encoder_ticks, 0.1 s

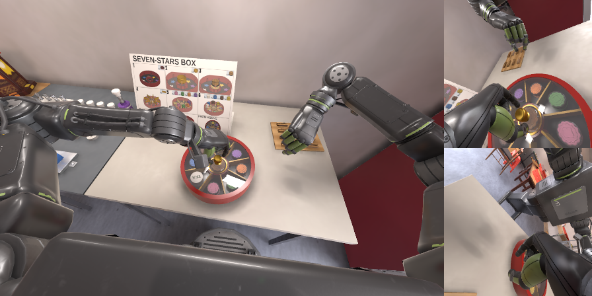R joints 76 45 -70 89 123 -104 -122, 418 -173 112, 8 35 -93, -97 24 0, 17, tips 15 24 124, 15 69 125, 6 43 74, -10 40 66, -21 39 59. L joints 87 47 -93 133 60 -58 44, 366 53 83, 0 -1 -100, -64 77 -1, 23, tips 15 -20 124, 15 -72 126, 7 -44 66, -10 -41 59, -22 -41 53. Torso joints 364. Base. Camera 96 8 504, 59 7 -80, 11 -99 0
2917,2555,1255,3056,3443,869,656,17,15,24,124,15,69,125,6,43,74,-10,40,66,-21,39,59,3040,2579,993,3563,2736,1384,2549,23,15,-20,124,15,-72,126,7,-44,66,-10,-41,59,-22,-41,53,364,0,0,2048

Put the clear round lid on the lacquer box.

2917,2555,1255,3056,3444,869,657,17,15,24,124,15,68,125,6,43,75,-10,40,66,-21,39,59,3075,2589,1018,3570,2796,1367,2533,34,15,-9,124,15,-84,126,6,-44,73,-10,-41,63,-21,-40,56,364,0,0,2048
